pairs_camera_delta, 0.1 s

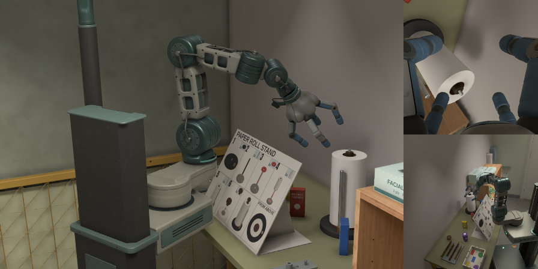R 373 -9 1794, 62 65 44, 78 -54 -30, 108, tips 0 -63 158, 63 0 158, 0 64 158, -64 0 158. Base. Camera 808, -3 -96 -28

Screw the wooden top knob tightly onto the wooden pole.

position x=-9 y=-4 z=+55 rotation rx=-11.4 ry=-13.0 rz=-6.2 grip=-21 thumb thumb_x=+0 thumb_y=+11 thumb_z=+0 index index_x=-12 index_y=+0 index_z=+0 middle middle_x=+0 middle_y=-12 middle_z=+0 ring ring_x=+12 ring_y=+0 ring_z=+0 | base forward=+0 left=+0 turn_left=+0.0
